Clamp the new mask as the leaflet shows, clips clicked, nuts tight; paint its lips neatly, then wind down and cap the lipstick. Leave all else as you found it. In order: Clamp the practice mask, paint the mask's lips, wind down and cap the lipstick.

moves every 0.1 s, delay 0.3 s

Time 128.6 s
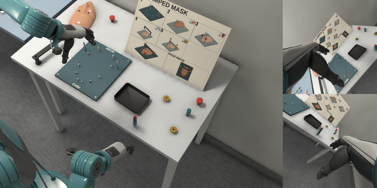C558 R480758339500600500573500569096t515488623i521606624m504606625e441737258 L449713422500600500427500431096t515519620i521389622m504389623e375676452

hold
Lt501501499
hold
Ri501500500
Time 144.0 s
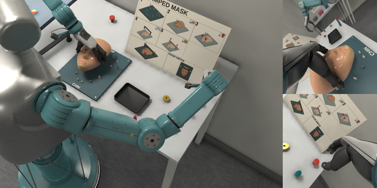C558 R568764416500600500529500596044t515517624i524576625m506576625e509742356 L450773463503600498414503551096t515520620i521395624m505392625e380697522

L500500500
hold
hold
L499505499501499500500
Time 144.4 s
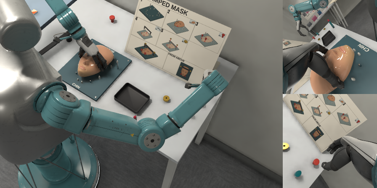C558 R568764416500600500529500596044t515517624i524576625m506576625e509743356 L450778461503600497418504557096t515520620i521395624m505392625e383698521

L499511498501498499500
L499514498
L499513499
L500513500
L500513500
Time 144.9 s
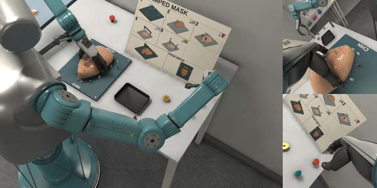C558 R568764416500600500529500596044t515517624i524576625m506576625e509743356 L449781460504600498417504555096t515520620i521395624m505392625e383703522

L500508500
L500503500
hold
Lt500490503m499505501
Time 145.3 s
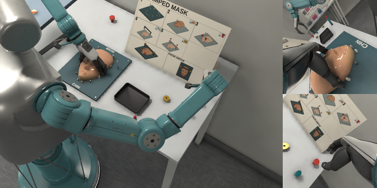C558 R568764416500600500529500596044t515517624i524576625m506576625e509743356 L449787460504600498417504555096t515520620i521395624m505392625e383708522

Lt500492502i500507502m499504500
Lt500497501i500502501m500501500
L500501501t499500500i500499500m501499500
L500500501t500501499i500498499m501498499
Lt500502499i500498499m500498499
Lt500502498i500497499m500498498
Lt499504497i500491495m500494496
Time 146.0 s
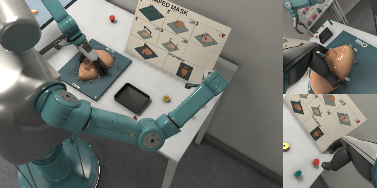C558 R568764416500600500529500596044t515517624i524576625m506576625e509743356 L449787460504600498417504555096t516521619i521395624m504392625e383708522

Lt497503497i499490494m500494496
Lt500500499i500491494
L500498500t501497502i500494496
L500491500
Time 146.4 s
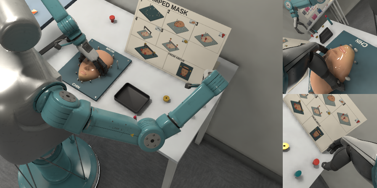C558 R568764416500600500529500596044t515517624i524576625m506576625e509743356 L450787461504600498417504555096t515526616i521390622m505386621e383708522

L500483499t501498501i500499499
L500477499t500499500e499476498
L500475500i500501500e498473497
L500476500e498475496
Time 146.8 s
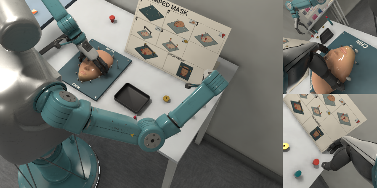C558 R568764416500600500529500596044t515517624i524576625m506576625e509743356 L449783460504600498417504555096t516523618i521384618m505384620e382705522

L500479500e497482497
L500488500
hold
hold
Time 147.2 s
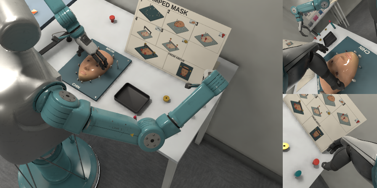C558 R568764416500600500529500596044t515517624i524576625m506576625e509743356 L449773460504600498417504555096t516522617i521385618m505384620e381695521

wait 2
Lt500499501i500501501m500501500
Lt500496503i501504503m500503502
Lt500492505i502507505m501506504
Lt500490505i502508505m502508505
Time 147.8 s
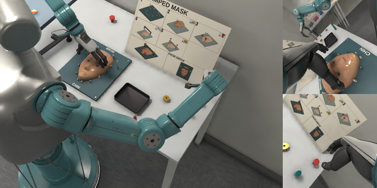C558 R568764416500600500529500596044t515517624i524576625m506576625e509743356 L449772460504600498417504555096t515522618i521385619m505384620e381694521

Lt500493503m502507504
hold
hold
hold
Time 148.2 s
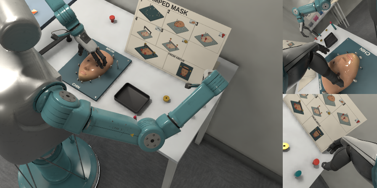C558 R568764416500600500529500596044t515517624i524576625m506576625e509743356 L449772460504600498417504555096t515514622i523392623m506391624e381694521

L503490510500499501500t500497501i501506501m500503500
L506482523500498501500t500492501i501511501m500508500
L509483538500496500500t500487501i500514501m500512500
L511491549500494500500t500487501i500512500m500512500
L513496555500494501500t500489500i500512500m500512500
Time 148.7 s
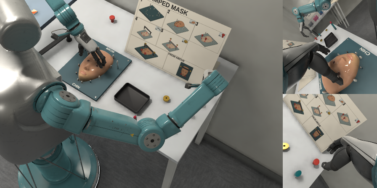C558 R568764416500600500529500596044t515517624i524576625m506576625e509743356 L450769463503600498416504555096t515511623i524398625m507395625e379689520

L514499555501494501500t500488500i500512500m500512500
L513499555501495501500t500489500i500512500m500512500
L513500555501495501500t500489500i500505500m500512500
L513500556500494501500t500497500i500504500m500505500e499515503
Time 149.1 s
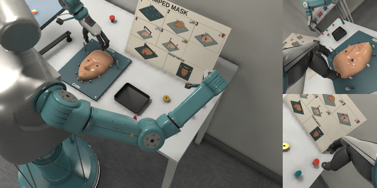C558 R568764416500600500529500596044t515517624i524576625m506576625e509743356 L454766481503600498413503549072t515497625i524412625m507408625e373690522

L514500555501494500500t500498500m500504500e506511501
L514501555501494500500t500497500e509511500
L513503555501494501500t500497500i500502500m500503500
L513509554501494501500t500499500i500501500m500501500
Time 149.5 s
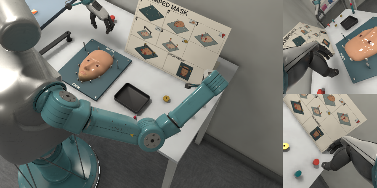C558 R568764416500600500529500596044t515517624i524576625m506576625e509743356 L460766505501600499409502541049t515485625i524422625m507422626e370698524

L512515550501495500500t500499500
L509522539501495500500
L506524526501496500500
L503517513
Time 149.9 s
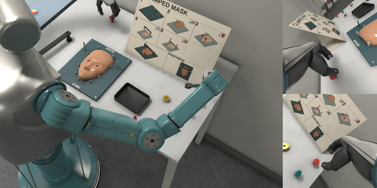C558 R568764416500600500529500596044t515517624i524576625m506576625e509743356 L467768530500600499406500533044t516484625i524424625m507424625e378707524

L501506504501499500500
hold
hold
L501508500
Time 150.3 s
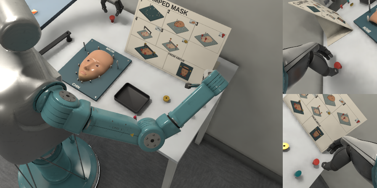C558 R568764416500600500529500596044t515517624i524576625m506576625e509743356 L469776540500600499404500529044t515483625i524424625m507424625e383713522

L502516500501500500500t500497500i500503500m500503500e504505498
L502520499t500496499i500502499m500502499
L501518499t500488498i500505499m500506498
L500511500t500498500i500501500m500501500
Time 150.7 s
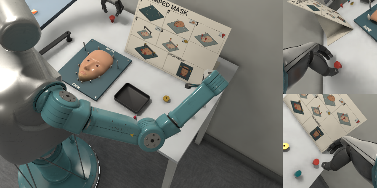C558 R568764416500600500529500596044t515517624i524576625m506576625e509743356 L469777540500600500404500528044t515483625i524424625m507424625e383713522

Lt500494499i500504500m500504500
L500500500t500504501i500499501m500498501
Lt500500501i500501500m500502500
Lt500498501i500504501m500504501
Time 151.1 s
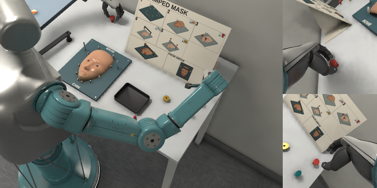C558 R568764416500600500529500596044t515517624i524576625m506576625e509743356 L469784540500600501404500528032t516475624i524428625m507428624e384716521

Lt500496500i500505500
Lt500494500i500505500m500505500
Lt499495500i500506500m500506500
Lt500495500i500506500m500506500
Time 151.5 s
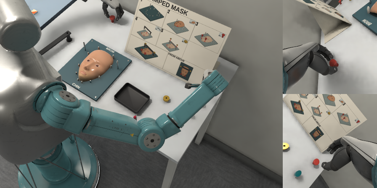C558 R568764416500600500529500596044t515517624i524576625m506576625e509743356 L469784540500600501404500528030t516475625i524431626m507431625e384716521

Lt500501500i500501500m500506500
Lt501492498i499503499m500502499
Lt502481494i499508497m499506496
Lt503472490i498512496m499509495
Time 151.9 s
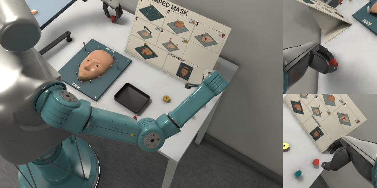C558 R568764416500600500529500596044t515517624i524576625m506576625e509743356 L469784540500600501404500528022t515472625i524435626m507436626e384716521

Lt502479493i499510497m499508496
Lt502479493i498512496m500509496
Lt502479493
Lt502478493m500510496
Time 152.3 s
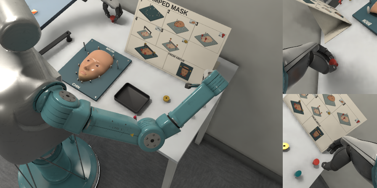C558 R568764416500600500529500596044t515517624i524576625m506576625e509743356 L469784540500600501404500528019t515470624i524436626m506437625e384716521

Lt502477492
L500498500i498513496
L500490499500501500500t503476492
L498479496500503500500m499511496
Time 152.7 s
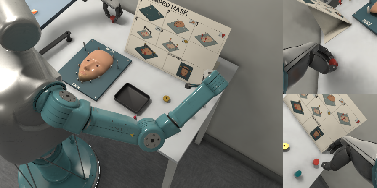C558 R568764416500600500529500596044t515517624i524576625m506576625e509743356 L469784540500600501404500528019t515470624i524436625m506437625e384716521

L495469488500508500500t503475491
L491463479500514500500i497514495m499511495e487478504
L487464470500518500500t504473490i497515495m500512495
L485468464499519500500t504472489m500513494
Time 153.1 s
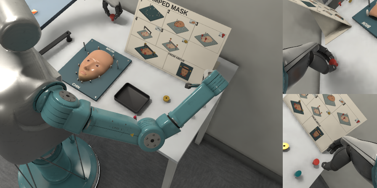C558 R568764416500600500529500596044t515517624i524576625m506576625e509743356 L469778539500600501405500532019t515470624i525436626m506437625e382712523

L482477459499520501500
L480485455499522501500e487490502
L480493452499522501500e490494502
L480498451500520500500e490497502
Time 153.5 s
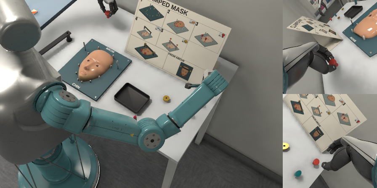C558 R568764416500600500529500596044t515517624i524576625m506576625e509743356 L463764525501600501416500555019t515470624i524436625m506437625e375705524

L479501451500519500500e493497501
L479500452499520501500
L479500452499520501500
L479502452499519501500
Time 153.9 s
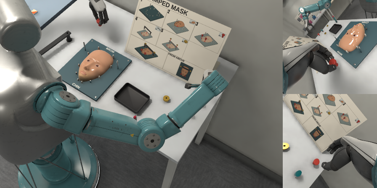C558 R568764416500600500529500596044t515517624i524576625m506576625e509743356 L454761505500600501436499577019t515470624i524436625m506437625e371702525

L479501452499519500500e505499499
L479501451499520500500e509496498
L479503452499521500500
R500500500 L480508453499522501500
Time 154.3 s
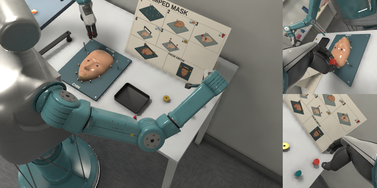C558 R568764416500600500529500596044t515517624i524576625m506576625e509743356 L446761487500600501458499591019t515470624i524436625m506437625e371703525

L482518457500521501500
L484526463500518500500e524511494
L487528472499514500500e519512495
L491524481499511500500e516512495
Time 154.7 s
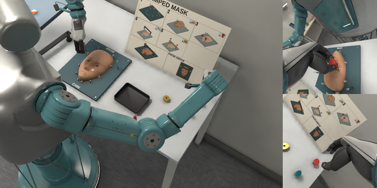C558 R568764416500600500529500596044t515517624i524576625m506576625e509743356 L437763467500600501487499599019t515470624i524436625m506437625e376703524

L496515491500507500500
L499505497
hold
hold
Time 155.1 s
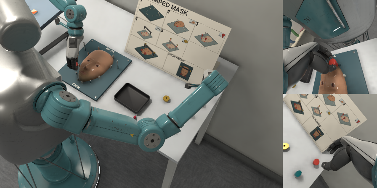C558 R567764416500600500529500596044t515517624i524576625m506576625e509743356 L432774454500600501511499599019t515470624i524436625m506437625e385708521

L500503500
L500506501
L501507501
L501506501
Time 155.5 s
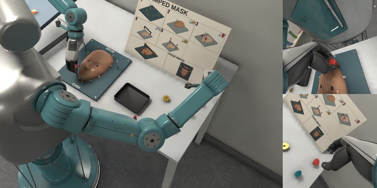C558 R568764416500600500529500596044t515517624i524576625m506576625e509743356 L431775454500600501512499599019t515470624i524436625m506437625e386708521

L500505500
L499503500
L499501499
L499501499
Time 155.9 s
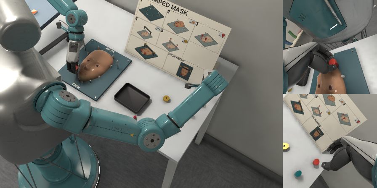C558 R568764416500600500529500596044t515517624i524576625m506576625e509743356 L432778454500600501512499599019t515470624i524436625m506437625e386710521

L500501499
L501501500
L501502500
L500502501t504472489i497516494
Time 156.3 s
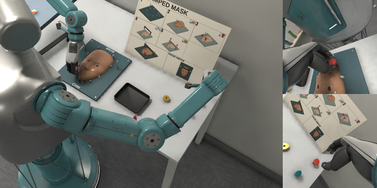C558 R568764416500600500529500596044t515517624i524576625m506576625e509743356 L431778454500600501512499599019t515470624i524436626m506437625e386710521

hold
hold
hold
L500504500
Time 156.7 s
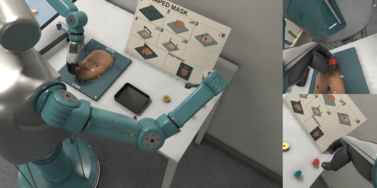C558 R568764416500600500529500596044t515517624i524576625m506576625e509743356 L432779454500600501512499599019t515470624i524436625m506437625e386711521

L500508500
L500509500
L500508500
L500509500
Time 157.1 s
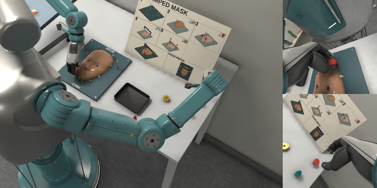C558 R568764416500600500529500596044t515517624i524576625m506576625e509743356 L432780454500600501512499599019t515470624i523436625m506437625e386711521

L499510501
L500509501t503471489i498515496
L500508501
L500505501
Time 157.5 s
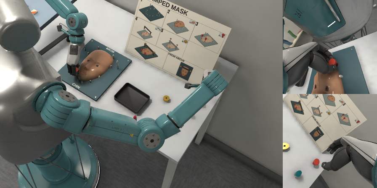C558 R567764416500600500529500596044t515517624i524576625m506576625e509743356 L432781454500600501512499599019t515471624i523436625m506438624e386712521

L500501501
L500499501
L500497500
hold
L500498500
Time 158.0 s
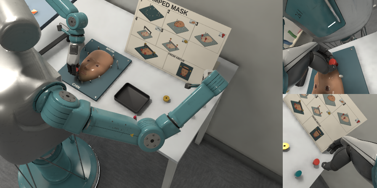C558 R568764416500600500529500596044t515517624i524576625m506576625e509743356 L432781454500600501512499599019t515470624i524436626m506438625e386712521

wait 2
Lt501485496i499508498m500507498
Lt500501500i500501500m500501500
Li500499500m500499500
Lt500501500i500498500m500498500
Lt500501499i500498499m500498499
Lt500502499i500497499m500498499
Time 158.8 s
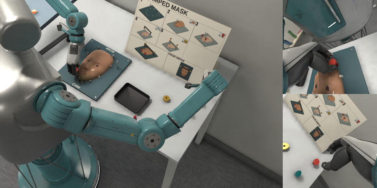C558 R568764416500600500529500596044t515517624i524576625m506576625e509743356 L432781454500600500512500599021t515472625i524435626m506437626e386712521

Lt500507500i499493500m500492500
hold
Li500496500
hold
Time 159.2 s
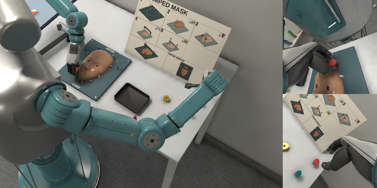C558 R568764416500600500529500596044t515517624i524576625m506576625e509743356 L432780454500600501512499599025t515473624i524433625m506435625e386712521

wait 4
L500501500
hold
hold
hold
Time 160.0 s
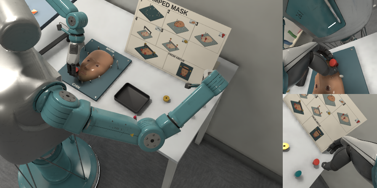C558 R568764416500600500529500596044t515517624i524576625m506576625e509743356 L432780454500600501512499599038t515480625i524427625m507427625e386712521

R499512500500492500500 L500494500e500494500
R499524500500485500500 L500488500e500490500
R498529500501482500500 L500486500
R498526500501483500500 L500487500
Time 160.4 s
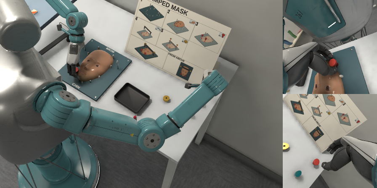C558 R567766416500600500525500597044t515517624i524576625m506576625e509743357 L432780454500600501512499599038t515480625i524427625m507427625e386711521

R498516501500490500500 L500492500
hold
R500500500
R500500500500500500500
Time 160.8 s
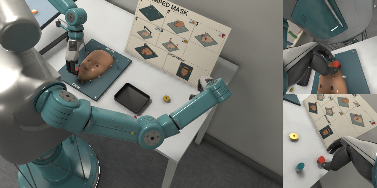C558 R567776416500600501504499600044t515517624i524576625m506576625e509744359 L432775454500600501512499599038t515480625i524427625m507427625e385709521

hold
R500501500 L500500500
R501507499
R500514498t500503500i500497500m500497500
R500518498t500504500i500498500m500498500
R500517499t501512498i499494499m500494498
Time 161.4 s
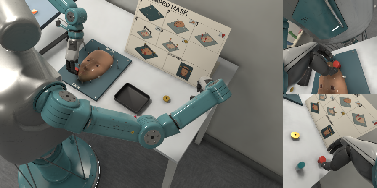C558 R567777416500600500503500600044t515517624i524576625m506576625e509744360 L432775454500600501512499599038t515480625i524427625m507427625e385708521

R500510500t500501500i500499500m500499500
Rt500507499i500495499m500496499
Rt499495501i500502500m500501501
Rt500499501i500498500m500499500
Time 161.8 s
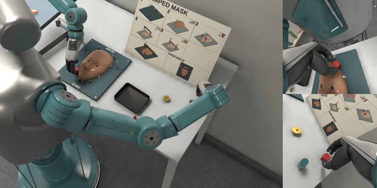C558 R567784416500600500503500600033t516524623i523572625m506572624e508746359 L432775454500600501512499599038t515480625i524427625m507427625e385708521

Rt500501501i500497501m500496501
Ri500497500
Rt500505500i500496500m500496500
Rt500504500i500495500m500495500
Rt500504500m500495500
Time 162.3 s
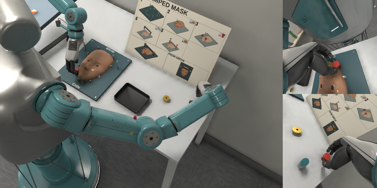C558 R567784416500600500503500600030t515524624i524569625m506569625e507746359 L432775454500600501512499599038t515480625i524427625m507427625e385708521

Rt500501500i500498500m500495500
Rt500499500i500501500m500495500
Rt500506499i500496499m500498499
Rt501518495i499491498m500494497
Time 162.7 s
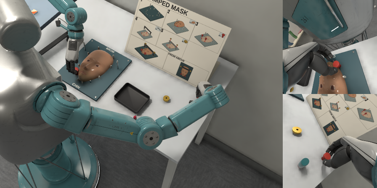C558 R567784416500600500503500600022t515527625i524566626m506564626e507746359 L432775454500600501512499599038t515480625i524427625m507427625e385708521

Rt502523493i498489497m500492496
Rt502521493i498490497
Ri498489497m500491496
hold
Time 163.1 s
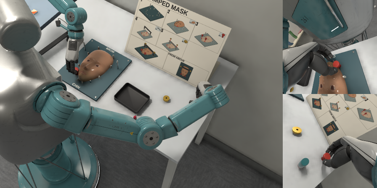C558 R567784416500600500503500600020t515528624i524564625m506562625e507746359 L432775454500600501512499599038t515480625i524427625m507427625e385708521

Rm500490496
hold
hold
R498489500500498500500 L501496508500492500500
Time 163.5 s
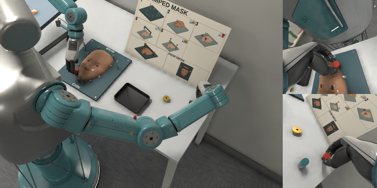C558 R567784416500600500503500600019t515530624i524565626m506562625e507746359 L432775454500600501512499599038t515480625i524427625m507427625e385708521

R494477501500495500500 L503492517500483500500
R483467504500488499500 L504487527500473500500e466488509
R470466507500480500500 L504485534499466500500e457485509
R458475509500475500500t502522493i498487496 L505482539499462500500e453485507
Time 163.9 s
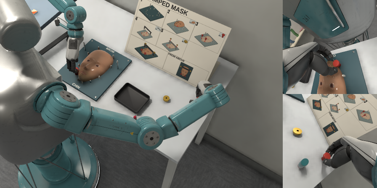C558 R566781415500600500501500600019t515529624i524565626m507562625e508746359 L432773456500600501504499600038t515480625i524427625m507427625e384708522

R450487510499473500500t502524491i498486495m499488495 L505482540500461500500e457486503
R446495511499473501500t503527490i498485495m499487494 L505482539500461500500e460485500
R445498512500474501500i498485495e496505494 L505483537500463500500e467485498
R444500512500474501500t503528489e499499491 L504485530500470500500
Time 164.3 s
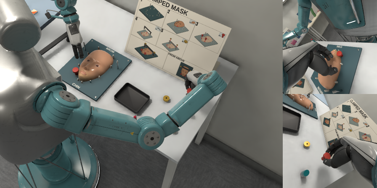C558 R552769419501600500472500596019t515529624i524564626m507562625e508744358 L434767471500600500455500589038t515480625i524427625m506427625e367703525

R444501511500473501500e502496494 L503489521500478500500
R444501512500473502500e502497500 L502495511500488500500
R444501513500473502500e503496504 L501499504
R444500513500474501500e502498511
